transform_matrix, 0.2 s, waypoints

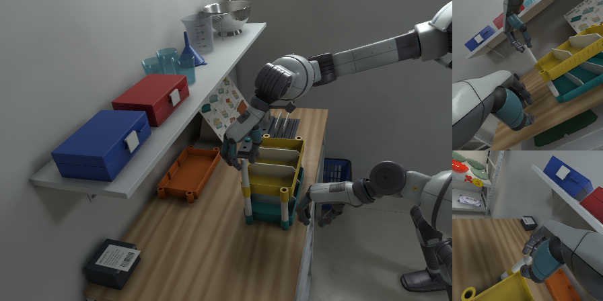R 857 106 267, 2 -1 -100, 94 34 2, 28, tips 21 34 153, 34 81 155, 9 84 155. L 678 267 151, 27 -8 -96, -91 30 -28, 21, tips 21 -38 153, 33 -78 154, 9 -79 155. Base. Camera 870 963 883, 4 -83 -55, -99 3 -12
right matrix: -0.339 0.941 0.019 0.857 0.941 0.339 -0.008 0.106 -0.014 0.015 -1.000 0.267; gripper: 0.028; thumb: 0.021 0.034 0.153; index: 0.034 0.081 0.155; middle: 0.009 0.084 0.155
left matrix: -0.314 -0.911 0.267 0.678 -0.949 0.302 -0.084 0.267 -0.004 -0.280 -0.960 0.151; gripper: 0.021; thumb: 0.021 -0.038 0.153; index: 0.033 -0.078 0.154; middle: 0.009 -0.079 0.155
base: 0.000 0.000 0.000

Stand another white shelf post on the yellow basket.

right matrix: -0.339 0.941 0.019 0.857 0.941 0.339 -0.008 0.101 -0.014 0.015 -1.000 0.295; gripper: 0.034; thumb: 0.021 0.031 0.153; index: 0.034 0.086 0.155; middle: 0.009 0.085 0.155
left matrix: -0.314 -0.911 0.267 0.678 -0.950 0.302 -0.084 0.266 -0.004 -0.280 -0.960 0.152
